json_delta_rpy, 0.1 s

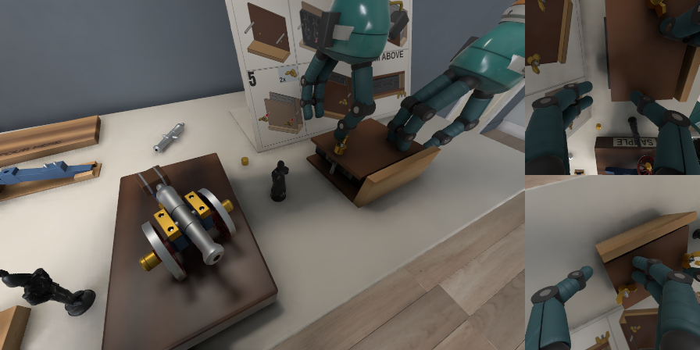R 490 -152 53, -12 27 -95, -42 86 30, 56, tips 0 -37 145, 12 36 147, -12 36 147. L 478 -8 75, 0 0 -100, -80 -60 0, 53, tips 0 34 145, 12 -36 147, -12 -36 147. Base. Head 15 45. Camera 185 21 226, 68 18 -71, 26 -97 0

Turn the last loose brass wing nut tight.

{"right": {"grip": 0.42}, "left": {"position": {"x": -2.5, "y": -4.3, "z": -0.1}}}
